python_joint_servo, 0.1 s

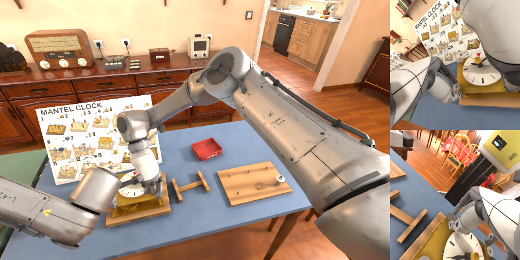R joints 100 20 -124 66 -30 83 30, 532 -10 100, -3 -1 -100, -99 -15 3, 10, tips 16 33 134, 16 70 135, 7 49 68, -11 47 61. L joints 93 47 -118 135 39 -85 145, 535 132 100, 3 1 -100, -92 -40 -3, 10, tips 16 -34 134, 17 -71 136, 7 -49 68, -11 -47 60. Torso joints 724. Base. Camera 141 -23 636, 76 -23 -61, -28 -96 0
right.servo_j([1.740, 0.347, -2.170, 1.157, -0.518, 1.449, 0.520])
right.gripper.move(0.010)
right.move_thumb(0.016, 0.033, 0.134)
right.move_index(0.016, 0.070, 0.135)
right.move_middle(0.007, 0.049, 0.068)
right.move_ring(-0.011, 0.047, 0.061)
left.servo_j([1.619, 0.813, -2.055, 2.364, 0.682, -1.477, 2.536])
left.gripper.move(0.010)
left.move_thumb(0.016, -0.034, 0.134)
left.move_index(0.017, -0.071, 0.136)
left.move_middle(0.007, -0.049, 0.068)
left.move_ring(-0.011, -0.047, 0.060)
torso.move(0.724)
base.move(0.000, 0.000, 0.000)

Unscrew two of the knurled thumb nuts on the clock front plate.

right.servo_j([1.710, 0.499, -2.146, 1.299, -0.367, 1.205, 0.855])
right.gripper.move(0.011)
right.move_thumb(0.016, 0.032, 0.134)
right.move_index(0.016, 0.071, 0.135)
left.servo_j([1.636, 0.967, -2.171, 2.373, 0.341, -1.123, 2.157])
left.move_thumb(0.016, -0.033, 0.134)
left.move_index(0.017, -0.070, 0.135)
